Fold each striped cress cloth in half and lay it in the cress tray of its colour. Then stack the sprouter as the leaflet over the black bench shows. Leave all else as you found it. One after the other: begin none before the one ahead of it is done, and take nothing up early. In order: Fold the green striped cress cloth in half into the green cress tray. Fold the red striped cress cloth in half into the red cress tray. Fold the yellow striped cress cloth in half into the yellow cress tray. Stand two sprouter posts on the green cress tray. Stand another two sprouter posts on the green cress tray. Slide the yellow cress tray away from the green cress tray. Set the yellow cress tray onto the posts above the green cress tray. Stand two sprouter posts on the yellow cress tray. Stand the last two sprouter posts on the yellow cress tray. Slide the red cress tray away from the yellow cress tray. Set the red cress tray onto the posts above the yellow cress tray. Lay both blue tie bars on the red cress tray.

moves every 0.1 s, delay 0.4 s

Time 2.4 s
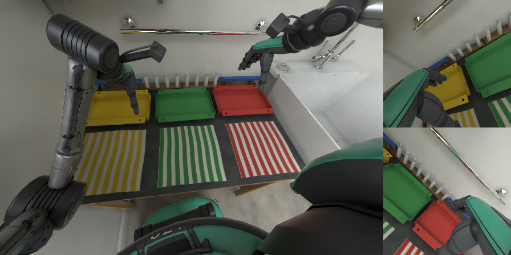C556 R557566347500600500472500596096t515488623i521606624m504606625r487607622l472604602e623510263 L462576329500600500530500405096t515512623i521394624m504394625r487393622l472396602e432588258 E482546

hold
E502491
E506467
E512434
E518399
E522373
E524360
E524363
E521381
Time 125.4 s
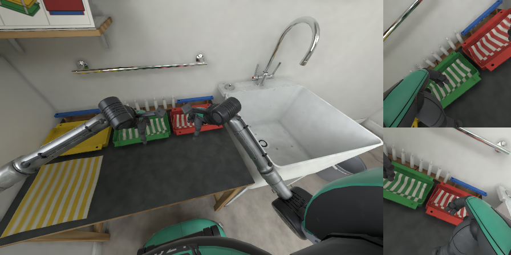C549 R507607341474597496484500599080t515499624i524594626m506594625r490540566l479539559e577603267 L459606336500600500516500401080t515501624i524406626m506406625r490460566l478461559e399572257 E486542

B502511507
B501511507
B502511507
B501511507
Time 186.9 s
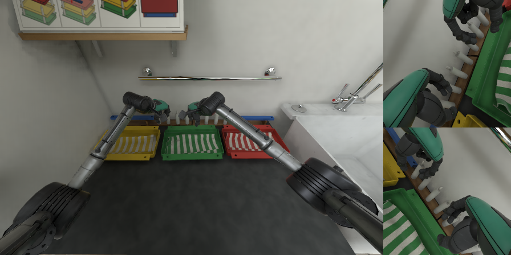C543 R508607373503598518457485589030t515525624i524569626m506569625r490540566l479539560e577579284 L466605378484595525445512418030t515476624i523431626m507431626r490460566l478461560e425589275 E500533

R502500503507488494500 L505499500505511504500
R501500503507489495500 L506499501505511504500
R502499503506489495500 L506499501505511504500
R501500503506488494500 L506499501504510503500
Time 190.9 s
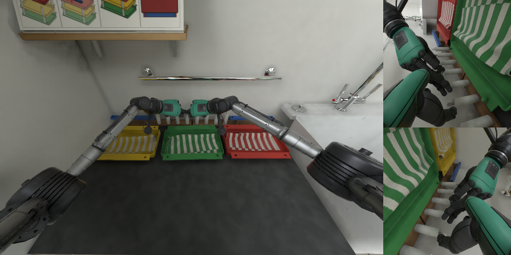C543 R512607386501571571400500501029t515524624i524569626m506569625r490540566l479539560e585568287 L483605387501571571400501501030t515476624i523431626m506431625r490460566l478461560e423582280 E500533

R499506508 L502506507
R499506508 L502506507
R499506507 L502506506
R499506507m499502500 L501505506500500501500m500498500
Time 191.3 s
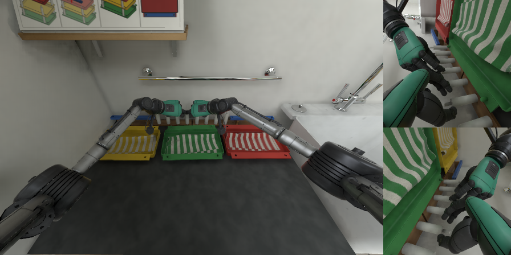C543 R513610389501571571400500501029t515524624i524569626m507569625r490540566l479539560e582569287 L483608390501571571400501501030t515476624i523431626m506431625r490460566l478461560e426581282 E500533

R499505506 L501505505
R498504506 L501505504
R498503505m500502500 L501505503
R498502504 L501503502
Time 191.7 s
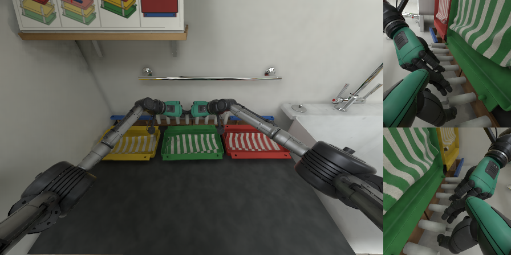C543 R513613392501571571400500501030t515524624i524569626m507570626r490540566l479539560e579569288 L484611393501571571400501501030t515476624i523431626m506430626r490460566l478461560e429580283 E500533

R499500502500500500500
hold
hold
Lm501497500
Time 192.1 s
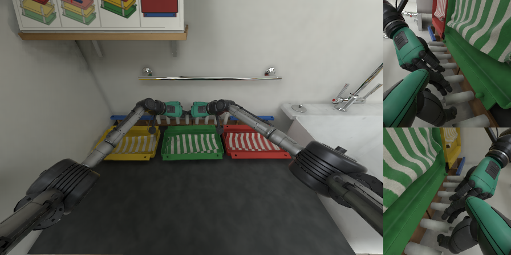C543 R513615394501571571400500501029t515524624i524569626m506569625r490540566l479539560e576570289 L483613395501571571400500501030t515476624i523431626m506431625r490460566l478461560e431580285 E500533

hold
Rm500502500 L502499500
Rt500503500i500497500m500498500 L503499501t500498500i500504499m500501500
Rt500505500i500494500m500496500 Lt500496500i500506500m500504500
R498498500t500505500m500496500 Lt500496500m500504500
R499498500t500504500i500494500m500496500 Lt500496500i500504500m500504500
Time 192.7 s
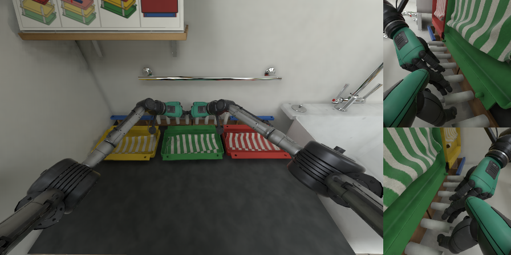C543 R513615394500571571400500501029t515524624i524569626m506569625r490540566l479539560e575570289 L483613395501571571400500501030t515476624i523431626m506431625r490460566l478461560e431579285 E500533

Rt500504500i500494500m500495500 Lt500496500i500506500m500505500
Rt500502500i500496500m500495500 Lt500496500
Rt500499500i499500499m500495500 Lt500501500i500500499m500505500
Rt500505499i499496499m500499500 Li500499499m500505500
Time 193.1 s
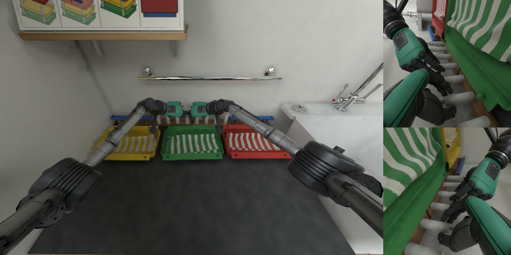C543 R513615394501571570400500501021t515529624i524564626m506565625r490540566l479539560e575570289 L484613395501571571400500501022t515473624i523436626m507435625r490460566l478461560e432579285 E500533

Rt500511497i499494498m500499498r500500498l500500498 Lm500502500
Rr500500497l501500497 Lt501493499i500504500r500500499
Lt501487497i499506499m500501498r500500497l501500497
Rt501508498m500497499r500500497l501501497 Lt500491498i499505499
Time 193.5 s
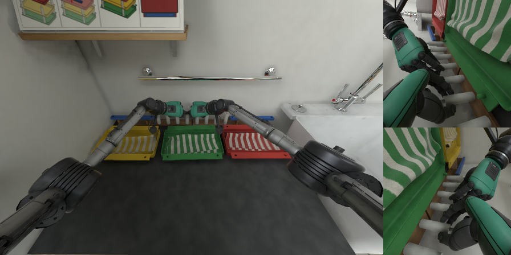C543 R513615395501571571400500501017t515528625i524561626m506560626r490540566l479539560e575569290 L484613395501571571400500501017t515471625i524439626m507440625r490460566l478461560e432579285 E500533

Rr500500497 Lt500493499r500500497
Rt501508498l500500498 Lt500494499r500500497l500500497
Rr500500497l500500498
Rt501509498l500500498 Lt501493498r500500497l500499498
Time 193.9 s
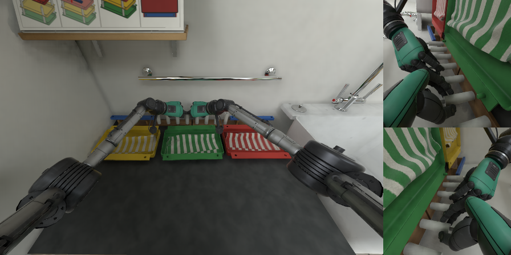C543 R513615395501571571400500501016t515530624i524561626m506562625r490540563l479539557e575569290 L484613395501571571400500501016t515470624i524439626m507440625r490460565l479461559e432579285 E500533

Ri499494498r500501498l500501498 Lr500499498l500499498
Rr499501498l500501498
Lr499499498l500499499
Ll500499499
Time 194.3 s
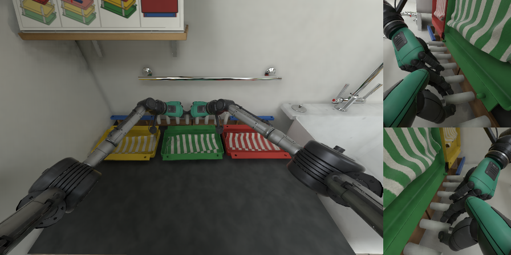C543 R513615395501571571400500501016t515530624i524561626m506561625r491540560l479540554e575569290 L484613395501571571400500501016t515470625i524439625m507440625r490460561l479461555e432579285 E500533

R501499500r500501499l500501499 Lt501492498m499503499r500499498
Li499505498r500499499l500499499
hold
R500499500r500502499
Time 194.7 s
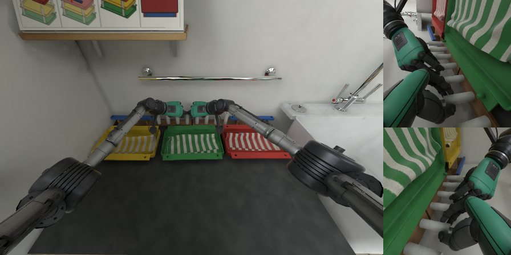C543 R513615395501571571400500501016t515530625i524560626m506561625r490541557l478541552e575569289 L484613395501571571400500501015t515470624i524439626m507440625r490459558l478460553e432579285 E500533

Lr500499499
Li500506499
Rt501516495i498490497m500494498r500500501l500500501 Lt501485496i499509498m500506498
Rt502524491i497486495m500490496 Lt502477492i498513496m500510496
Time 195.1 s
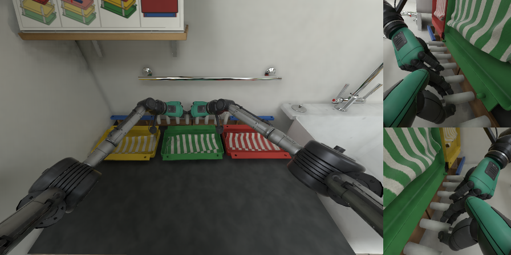C543 R513615395501571571400500501016t515530625i524561626m506561625r490542556l478542551e575569289 L484613395501571571400500501015t515470624i523439625m506440625r490458557l478459552e432579285 E500533

Rt503526490i497485495m499489495 Lt503475491i497514495m500511495
Rl501500500 Lt503474491i497515495l500500499
Ri497484494r500500499 Lt503475491m499511495
Rl500500499
hold
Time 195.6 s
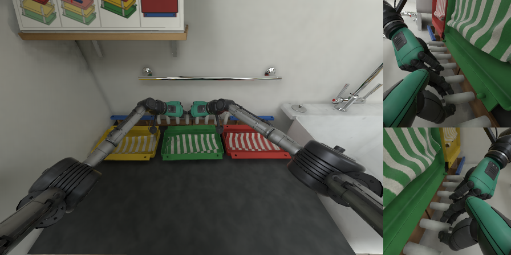C543 R513615395501571571400500501014t516531624i524560626m507561625r490543557l478542552e575569290 L484613395501571571400500501014t515469624i524440626m506441625r490457557l478458552e432579285 E500533

R500499500 L500499500
R500497500 L500497500
R500495500 L500495500
R500493499 L500492500
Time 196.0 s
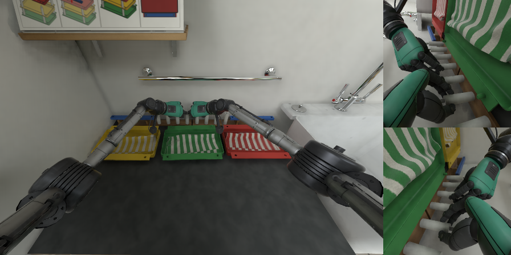C543 R513615395501571571400500501014t516532624i524560626m506561625r490543556l478542551e575569290 L484613395501571571400500501013t515469624i524440626m506441625r490457556l478458551e432579285 E500533

R500491499 L500491499
R501489498 L500489498
R500488496 L500488497
R500487492 L500487493
